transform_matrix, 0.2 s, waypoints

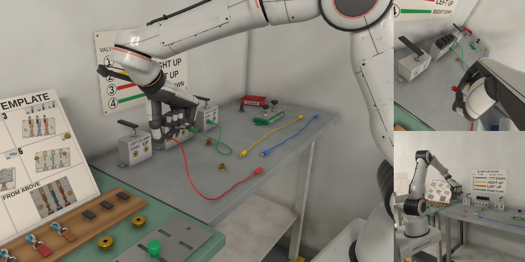R 606 144 122, -1 0 -100, 27 -96 0, 0, tips 24 54 153, 26 80 155, 9 64 89, -14 61 80, -31 59 73. Base. Camera -45 627 479, 69 -62 -38, -67 -74 0
matrix: 0.962 0.272 -0.005 0.606 0.272 -0.962 -0.002 0.144 -0.006 0.001 -1.000 0.122; gripper: 0.000; thumb: 0.024 0.054 0.153; index: 0.026 0.080 0.155; middle: 0.009 0.064 0.089; ring: -0.014 0.061 0.080; little: -0.031 0.059 0.073
base: 0.000 0.000 0.000

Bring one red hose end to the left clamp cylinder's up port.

matrix: 0.981 0.195 0.002 0.623 0.195 -0.981 -0.009 0.123 0.000 0.009 -1.000 0.094; thumb: 0.029 0.079 0.140; index: 0.031 0.054 0.138; middle: 0.009 0.063 0.089; ring: -0.015 0.061 0.080; little: -0.030 0.059 0.073
